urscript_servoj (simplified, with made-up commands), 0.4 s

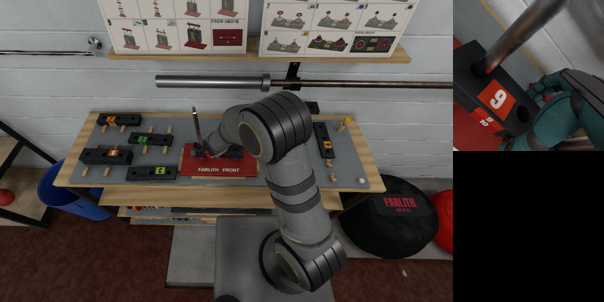R joints -31 33 2 119 -95 24 124, 460 190 107, 1 -5 -100, 100 -5 1, 68, tips 12 -1 104, 17 79 105, 3 80 106. Torso joints 589. Base. Head 0 57. Camera 11 161 787, 54 0 -84, 0 -100 0
servoj([-0.5465, 0.5710, 0.0345, 2.0704, -1.6592, 0.4174, 2.1565])
rq_move(39)
set_thumb([0.012, -0.001, 0.104])
set_index([0.017, 0.079, 0.105])
set_middle([0.003, 0.080, 0.106])
set_torso([0.589])
set_base([0.000, 0.000, 0.0000])
set_head([0.0010, 0.9983])

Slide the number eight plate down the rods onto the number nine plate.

servoj([-0.5475, 0.4652, 0.0568, 2.1340, -1.5489, 0.4333, 2.0534])
rq_move(38)
set_thumb([0.012, -0.002, 0.104])
set_index([0.018, 0.079, 0.105])
set_middle([0.003, 0.079, 0.106])
